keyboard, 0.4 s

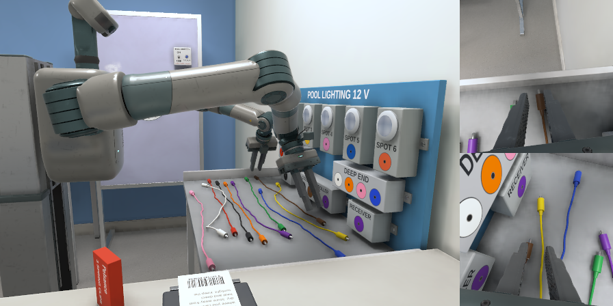R 255 326 907, 29 86 -42, -91 11 -39, 29. L 121 329 1423, -13 86 49, 97 0 25, 26. Base. Camera 388, 0 18 98, 100 0 0

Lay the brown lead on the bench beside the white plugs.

R> d8 f1 w1 L> d2 f1
